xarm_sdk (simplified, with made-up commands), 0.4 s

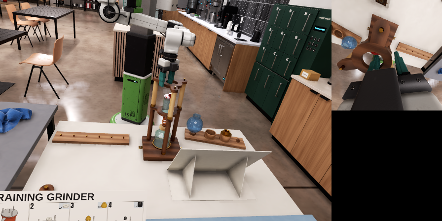R 477 436 422, 0 0 -100, 86 -50 0, 43. Base. Camera 1464 766 818, -85 -26 -47, -37 92 15
arm.set_servo_cartesian([477.1, 436.2, 421.7, 179.9, 0.0, 59.9])
arm.set_gripper_position(384)
base.move(0.0, 0.0, 0.0)

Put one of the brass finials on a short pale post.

arm.set_servo_cartesian([492.3, 420.2, 457.7, 180.0, 0.0, 57.9])
arm.set_gripper_position(412)
